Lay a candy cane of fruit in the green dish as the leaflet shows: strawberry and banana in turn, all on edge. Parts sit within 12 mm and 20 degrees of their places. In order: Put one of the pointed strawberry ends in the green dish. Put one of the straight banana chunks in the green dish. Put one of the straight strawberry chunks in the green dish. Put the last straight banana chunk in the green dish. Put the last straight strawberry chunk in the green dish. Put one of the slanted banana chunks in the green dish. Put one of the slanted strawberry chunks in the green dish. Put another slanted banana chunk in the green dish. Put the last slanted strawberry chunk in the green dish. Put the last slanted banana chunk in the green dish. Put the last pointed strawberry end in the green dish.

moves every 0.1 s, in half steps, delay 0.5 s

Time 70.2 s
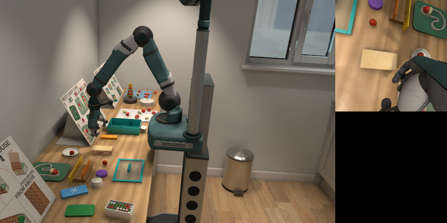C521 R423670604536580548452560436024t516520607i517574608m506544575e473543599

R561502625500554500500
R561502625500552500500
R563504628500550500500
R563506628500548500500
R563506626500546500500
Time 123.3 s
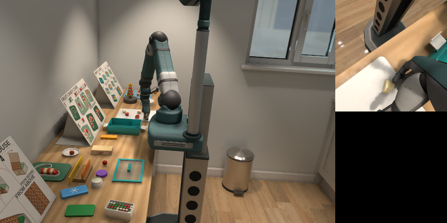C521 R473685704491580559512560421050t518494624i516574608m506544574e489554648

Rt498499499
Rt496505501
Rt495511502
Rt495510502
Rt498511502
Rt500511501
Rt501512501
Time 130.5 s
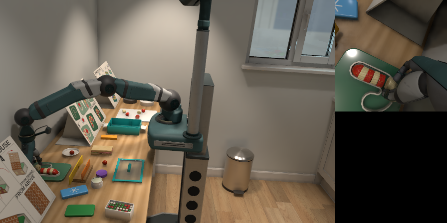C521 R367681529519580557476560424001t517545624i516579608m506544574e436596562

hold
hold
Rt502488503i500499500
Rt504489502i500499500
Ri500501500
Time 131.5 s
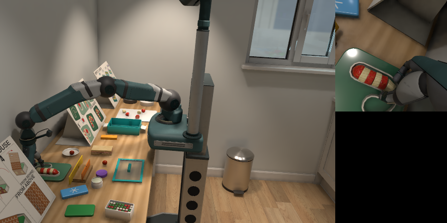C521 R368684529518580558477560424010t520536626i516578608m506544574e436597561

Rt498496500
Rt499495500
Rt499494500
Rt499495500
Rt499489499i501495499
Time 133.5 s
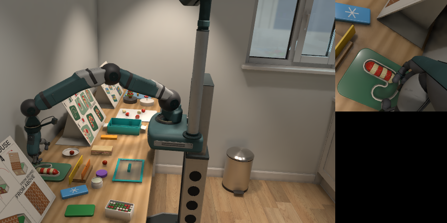C521 R373671536515580558480560423024t517520607i517574607m506544575e440583565

R565492616500496498500
R563494615
R561494615
R559496616500502498500
R554496619500504498500
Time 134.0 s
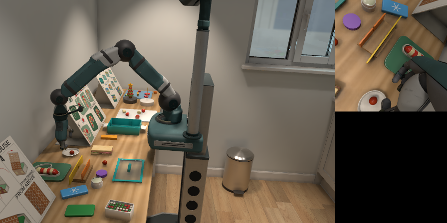C521 R392668565509580559487560421024t517520607i517574607m506544574e454558579

R552498621500508498500
R550500621500510498500
R548500622500512500500
R545500623500514500500
R543500625500514500500
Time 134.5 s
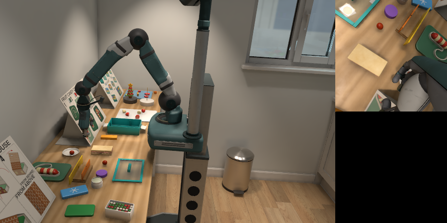C521 R409666596509580559487560421024t517520607i517574607m506544574e467547594

R540502626500516498500
R538504626500516498500
R535506629500514500500
R532506629500512500500
R529506630500510500500
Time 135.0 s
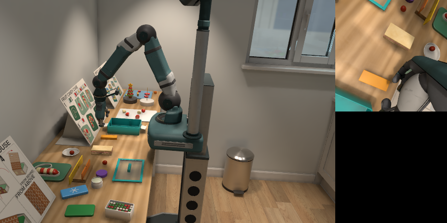C521 R423666633516580558478560423024t517520607i517574607m506544574e476542609

R527508632500508500500
R526510633500508500500
R524518635
R522524635
R518532623
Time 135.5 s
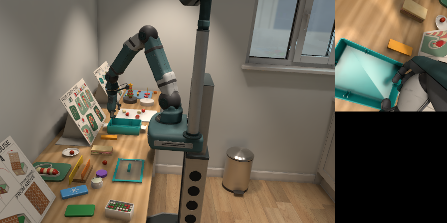C521 R433667663523580556470560426024t517520607i517574607m506544574e477544620

R513536604502498500500
R507532576
R503522548502498500500
R503512523
hold
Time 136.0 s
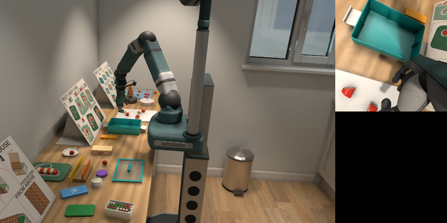C521 R440672699525580554467560427024t517520607i517574607m506544574e475553639

hold
hold
Rt503495508
hold
Rt502495507
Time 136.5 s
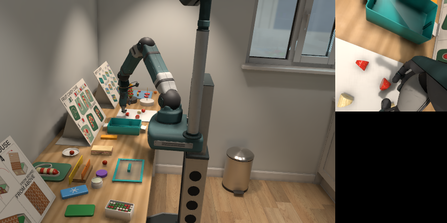C521 R441678713524580555468560427024t517520607i517574607m506544574e473562650

Rt500496505
Rt499496505
Rt499496504
Rt499496504
Rt499496503
Rt499495503
Rt499495502
Rt499495502
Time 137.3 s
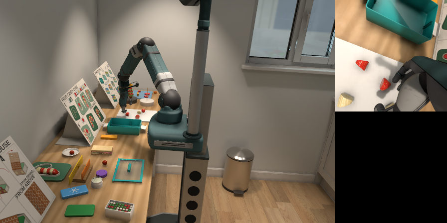C521 R441678713524580555468560427034t518510620i517574607m506544574e473562650

Rt499495501
Rt501498500
R500506500t501498500
R502514500
R502522500t501497500
R502526500
R502526500t501499500
R500524500t501499500
R500518500t501498500
R500512500t501498500
Rt501499500
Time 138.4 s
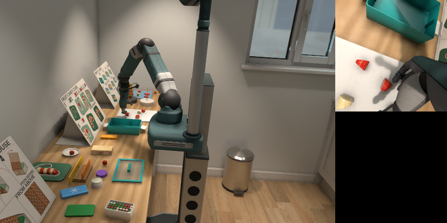C521 R442681713524580555468560427045t518499624i517574607m506544574e472564652

Rt501499500
Rt501498500
hold
Rt499496499
Rt498505501
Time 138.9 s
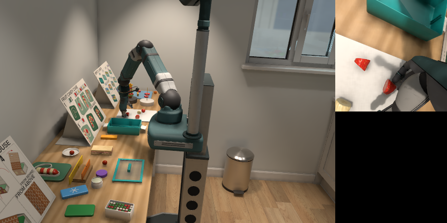C521 R442687713524580555468560427048t520496624i517574607m506544574e471567654

Rt496510502
Rt495510502
Rt497510502
Rt500510502
Rt501510501
Rt501511501
Rt500511500
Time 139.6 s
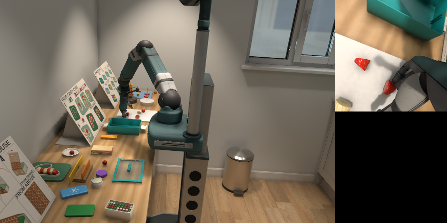C521 R442687713524580555468560427044t517499625i517574607m506544574e471567654

Rt499510500
Rt500510500
Rt502509500
Rt501510499
Rt498511498
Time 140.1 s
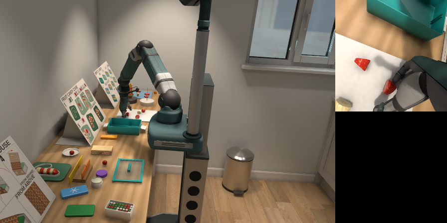C521 R442687713524580555468560427029t516514627i517574607m506544574e471567654

Rt498511498
Rt500511497
Rt501511497
Rt502511496
Rt501511496
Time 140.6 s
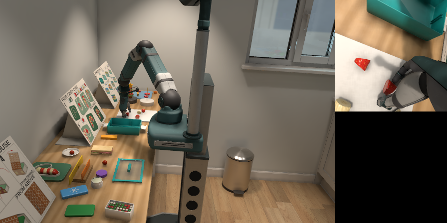C521 R442687713524580555468560427014t517530627i517574607m506544574e471567654

R500492500t501511496
R500482500t502510497
R500464500t501508497
R500450498
R499448487
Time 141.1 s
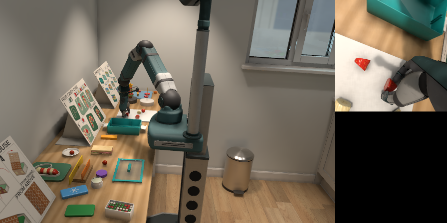C521 R442687713524580555468560427004t516541624i516576608m506544574e471567654

R497450470500504500500
R491458442500508500500
R487470415500510500500
R482480391500510500500
R479486378498510500500
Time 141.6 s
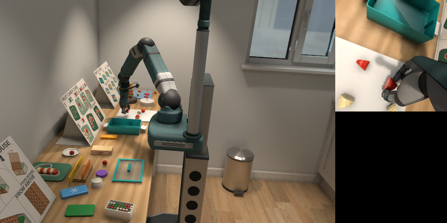C521 R442678713524580555468560427002t517543623i516577608m506544574e473563651

R476488373498508500500
R474490373500508500500
R472494374
R468494373
R466494375
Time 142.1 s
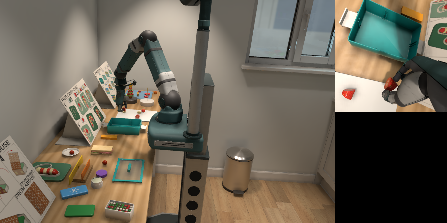C521 R439669691528580553462560430002t517544623i516578608m506544574e475552638

R463496376
R461496378
R458498379500498498500
R454498378
R452500380500498500500
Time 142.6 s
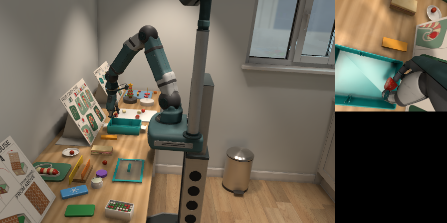C521 R431667657530580552459560431002t517544623i516578608m506544574e477544620

R450500381500500500500
R448502381
R445504382500504500500
R443504384500506500500
R439504385500508502500
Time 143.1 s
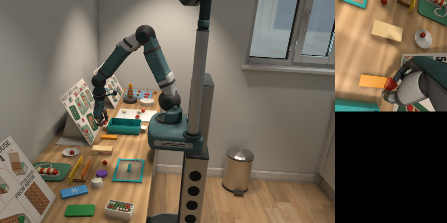C521 R420666623530580552460560431002t517544623i516578608m506544574e474543607

R437506385500510502500
R436508387500512500500
R434508388500514502500
R429508389500518502500
R427510389500520502500
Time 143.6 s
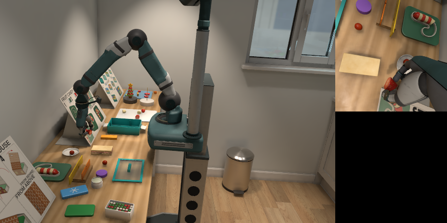C521 R406666592532580551459561432002t517544623i516578608m506544574e465547595

R425516388500520502500
R425524392500522502500
R428530403500522502500
R436532415500520500500
R454528440500514500500
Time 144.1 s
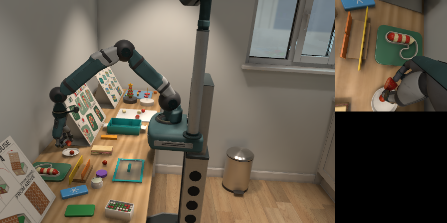C521 R389668561539580547450561438002t517544623i516578608m506544574e452559582

R470522462500510502500
R485512484
R495504497
hold
hold
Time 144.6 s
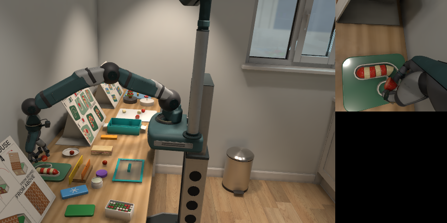C521 R372674534547579539439561449002t517544623i516578608m506544574e439582568

R496502501497498505500
R493502503495498511500
R493504504493496513500
R490506506495496513500
R491512504496496509500
R493516503499498506500
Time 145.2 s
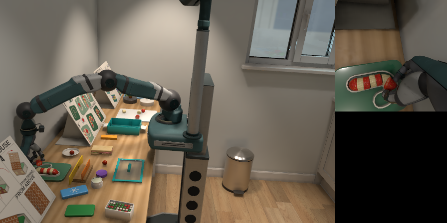C521 R369677531547580537437560451002t517544623i516578608m506544574e436590565

R496516501
R498516501
R502516499500498500500
R505516497
R505514495
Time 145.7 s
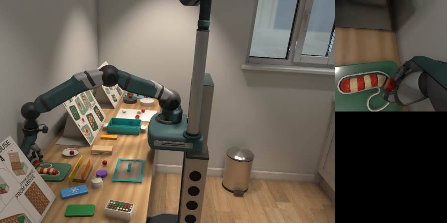C521 R366678532538586535433551446002t517544623i516578608m506544574e438585567

R503510495
R501506496
hold
hold
hold
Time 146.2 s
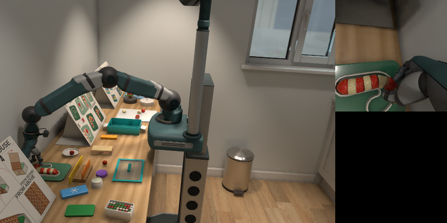C521 R366683531537586535433551445002t517544623i516578608m506544574e437587566

Rt503492502i500499500
Rt504490502i500499500
Rt505490502i500501500
Rt503491501i500501500
Rt500496500
Rt498498499
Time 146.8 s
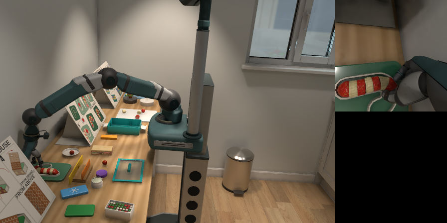C521 R366685531537586535433551445002t517544623i516578608m506544574e437588566

Rt497498499
Rt497496500
Rt498495500
Rt498495500
Rt499495500
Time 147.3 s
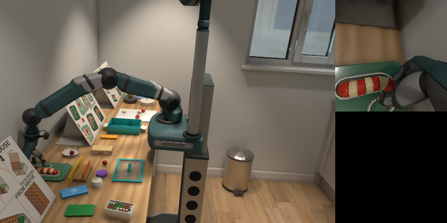C521 R366685531537586535433551445015t522531625i516578608m506544574e437588566

Rt499495500
Rt499491499i500496500
R497498497500498500500t500493492
R495494495t499495483
R495488495t499498484
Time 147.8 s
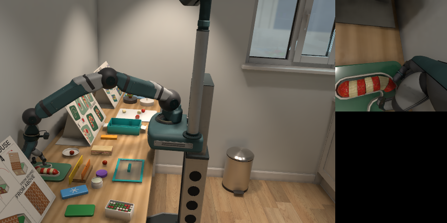C521 R366684531537586535433551445020t518525625i516578608m506544574e437588566

R498482500t499501491
R500472500t499499503i501495498m500500499
R503462503500502500500t500501500i500500499m500500501
R514458511500508500500t500502497i500501500m500500501
R528460523498516500500
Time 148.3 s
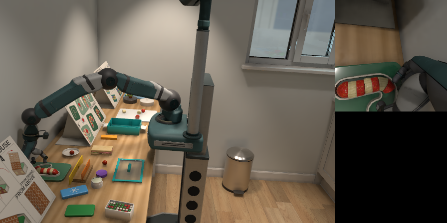C521 R366684530536586535434551445026t517518617i516574608m506544574e437589565

R549468544499530498500t500501498
R573474566497544495500
R591480585495556495500
R599486595495566497500
R598490601495572495500
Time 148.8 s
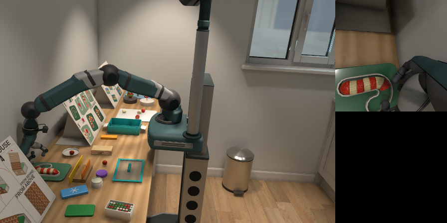C521 R367676531537586534432550446025t516519608i517573607m506544574e439583567

R595492604495574495500
R588492607495576495500
R585492610495580495500
R579494611495582495500
R575494612495584495500
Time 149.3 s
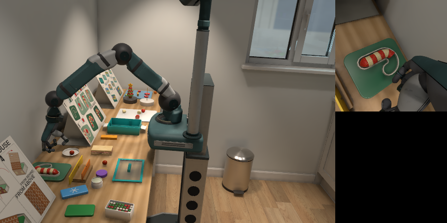C521 R387670548549586511417550478024t516520606i517573608m506544575e453560578

R570496615495588495500
R563496615495592497500
R559498618495594497500
R554498619495596497500
R550500621495598497500
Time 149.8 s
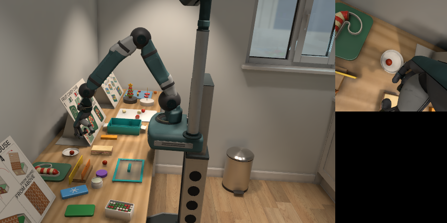C521 R411667575545584470424554537024t516520606i517573608m506544575e472544593

R545500623496600499500
R541502625496600499500
R534502625496598499500
R528504628496596499500
R523504631496594499500
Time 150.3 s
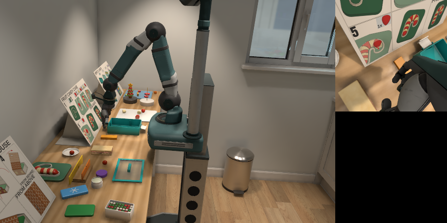C521 R427666605507581442480558579024t516520606i517573608m506544575e487538603

R518504634496590499500
R512506634498586500500
R507506635498584500500
R503508638498582500500
R496508641498578500500
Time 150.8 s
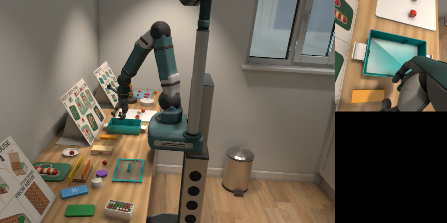C521 R435667638457579457550561562024t516520606i517573608m506544575e491538610

R490510641498576500500
R485516642500572500500
R481524641500568500500
R478532630500562500500
R478536612500552500500
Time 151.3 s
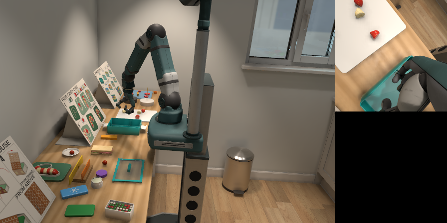C521 R437668675439579498579561505024t516520606i517573608m506544575e485543626

R483530580500536500500
R488520551502520500500
R495510523502510500500
R499504506
hold
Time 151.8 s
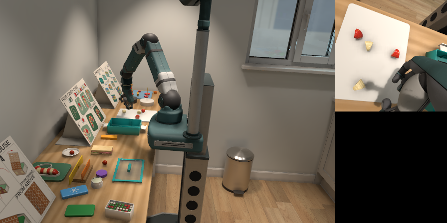C521 R434673713451580534566560454024t516520606i517573608m506544575e476558647

hold
Rt504495508
hold
Rt503495507
Rt499496506
